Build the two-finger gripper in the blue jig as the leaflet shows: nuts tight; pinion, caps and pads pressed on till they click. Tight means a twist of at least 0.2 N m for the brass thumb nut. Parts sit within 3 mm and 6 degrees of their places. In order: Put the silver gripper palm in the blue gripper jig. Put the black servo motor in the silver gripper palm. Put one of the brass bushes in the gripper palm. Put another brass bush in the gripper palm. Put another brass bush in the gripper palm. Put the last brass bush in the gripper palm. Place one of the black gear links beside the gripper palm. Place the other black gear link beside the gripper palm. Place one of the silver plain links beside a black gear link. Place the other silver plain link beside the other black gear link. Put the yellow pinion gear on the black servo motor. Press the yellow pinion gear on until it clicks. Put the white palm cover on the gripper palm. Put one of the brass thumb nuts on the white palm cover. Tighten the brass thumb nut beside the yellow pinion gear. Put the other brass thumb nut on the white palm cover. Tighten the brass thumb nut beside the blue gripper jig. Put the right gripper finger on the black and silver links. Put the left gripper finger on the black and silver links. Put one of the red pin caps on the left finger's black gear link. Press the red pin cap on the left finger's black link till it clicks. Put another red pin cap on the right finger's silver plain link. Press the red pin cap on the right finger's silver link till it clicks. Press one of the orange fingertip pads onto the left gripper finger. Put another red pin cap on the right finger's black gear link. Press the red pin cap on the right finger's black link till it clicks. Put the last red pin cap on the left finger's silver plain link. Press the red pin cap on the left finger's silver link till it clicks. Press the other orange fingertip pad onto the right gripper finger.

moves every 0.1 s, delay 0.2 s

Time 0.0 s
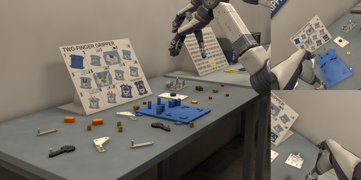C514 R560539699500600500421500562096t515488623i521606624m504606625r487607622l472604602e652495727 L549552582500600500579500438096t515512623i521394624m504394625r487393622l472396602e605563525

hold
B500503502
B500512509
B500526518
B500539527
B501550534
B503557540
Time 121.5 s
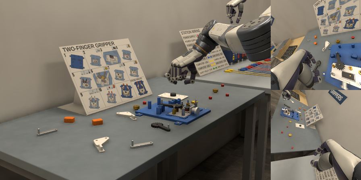C514 R633530738500600500403500474008t515530625i515564626m506544574r490540566l479539559e727503715 L539578567495600501600505507013t517473606i518433608m506456574r490460566l478461559e581529485

L484535463499476500500e503506501
L488534472499482500500
L493531484499489500500
L497527492
L499518499
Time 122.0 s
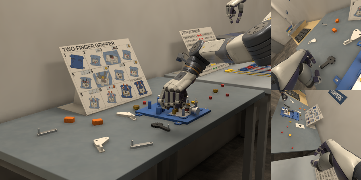C514 R633530737500600500403500474008t515530625i515564626m506544574r490540566l479539559e727503715 L530597545496600498585505553013t517473606i518433608m506456574r490460566l478461559e584532484

L500510500
L500505501500500500500
L500502500
hold
hold
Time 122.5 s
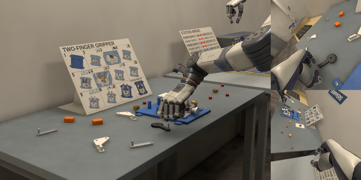C514 R633530737500600500403500474008t515530625i515564626m506544574r490540566l479539559e727503715 L529605543496600497582505557013t517473606i518433608m506456574r490460566l478461559e584535485

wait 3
L495502503
L491505505
L488508507500499500500
L488508506
L487508507
L488507506
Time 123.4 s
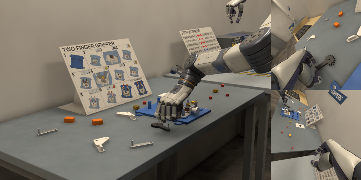C514 R633530737500600500403500474008t515530625i515564626m506544574r490540566l479539559e727503715 L526607544496600497582505557013t517473606i518433608m506456575r490460566l478461559e583537488

L492509504
L497510502
L500511501
L500509500
L500507499
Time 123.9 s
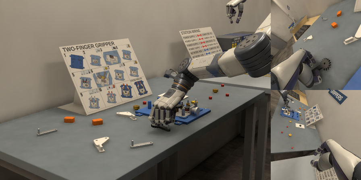C514 R633530738500600500403500474008t515530625i515564626m506544574r490540566l479539559e727503715 L522611547496600497582505557013t517473606i518433608m506456574r490460566l478461559e581541492

L500505500
L501504500
L501504500
hold
Lr500501501
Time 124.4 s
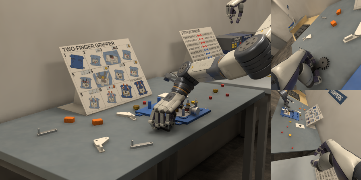C514 R633530738500600500403500474008t515530625i515564626m506544574r490540566l479539559e727503715 L521614547496600497582505558013t517473606i518433608m506456574r490459565l478461559e582542492

hold
Lr501501502
hold
Lt500495500i500505500r500500501
L501501500
Li500505500
Lt501503500i501505500
L500501500t500504500i501505500
Lt500503500i501506500
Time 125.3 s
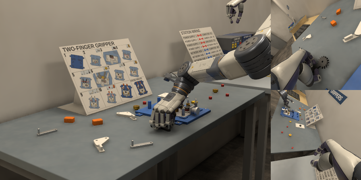C514 R633530738500600500403500474008t515530625i515564626m506544574r490540566l479539559e727503715 L522614547496600497582505557007t517469606i518438608m506456574r490460565l478461560e582542492

Li500506500
Lt500498500i500501499m500500499
Lt500497499i500500498m500500497r500499498l501500498
Lt500496499i500502498m500500497r500500497
L500500500m500500497r500500497l500500497
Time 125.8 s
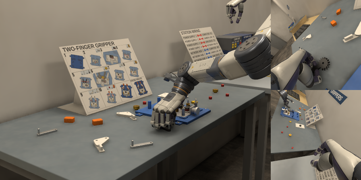C514 R633530738500600500403500474008t515530625i515564626m506544574r490540566l479539559e727503715 L522614547496600497582505557006t517472606i519445608m506456574r490460565l478461560e582542492

Lm500500497r500499498
Lm500500497r500499498l500500498
Ll500499498
hold
hold
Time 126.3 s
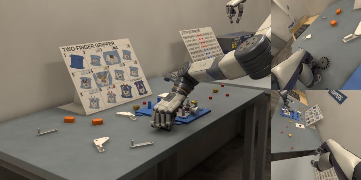C514 R633530737500600500403500474008t515530625i515564626m506544574r490540566l479539559e727503715 L522614547496600497582505557004t517469606i519444608m506456570r490459561l478460556e582542492

L500499500
L500497500
L500494500
L500489500e497493497
L500479501500501500500e496488495
L500468502500503500500
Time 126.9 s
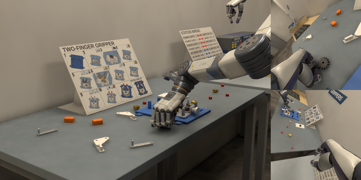C514 R633530737500600500403500474008t515530625i515564626m506544574r490540566l479539559e727503715 L522612547496600497582505557004t517469606i519444608m506456568r490459560l478460555e582541492

L502460506500509500500
L504459509500516500500
L506467515500525500500
L506478519500532500500
L507489521500536500500
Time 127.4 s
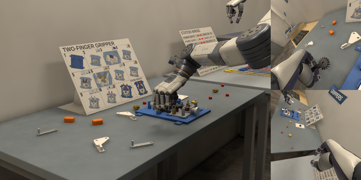C514 R633530738500600500403500474008t515530625i515564626m506544574r490540566l479539559e727503715 L523596549495600497589505545004t517469606i519444608m506456568r490459560l478460555e581534488

L507495521501538500500
L508499522501538500500
L508501522501538500500
L508501522500537500500e501486493
L508501522500538500500
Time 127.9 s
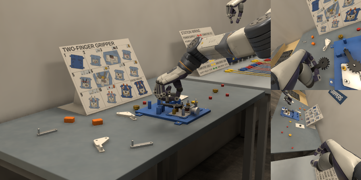C514 R633530737500600500403500474008t515530625i515564626m506544574r490540566l479539559e727503715 L526592560495600500599505486004t517469606i519444608m506456568r490459560l478460555e584526481

L507500522501538500500
L507501522501538499500
L507500521501537499500
L508500522501537499500
L507500522501538500500
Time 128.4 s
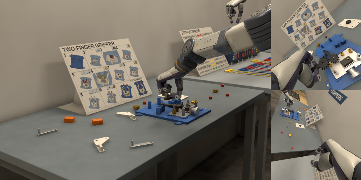C514 R633530737500600500403500474008t515530625i515564626m506544574r490540566l479539559e727503715 L530592570496600503572505431004t517469606i519444608m506456568r490459560l478460555e583521480

L506500523500538500500
L506500523500538500500
L508500523500538500500
L508500522501538500500
L508499523501538500500
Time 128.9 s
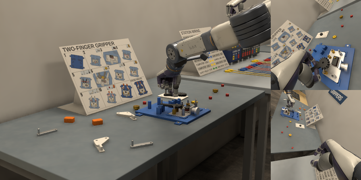C514 R633530737500600500403500474008t515530625i515564626m506544574r490540566l479539559e727503715 L533592581499600504518504402004t517469606i519444608m506456568r490459560l478460555e575520486

L507499523501538500500
L507500523500538500500e477510539
L507500522500538500500e477507542
L508500522500537500500
L507501520500534500500
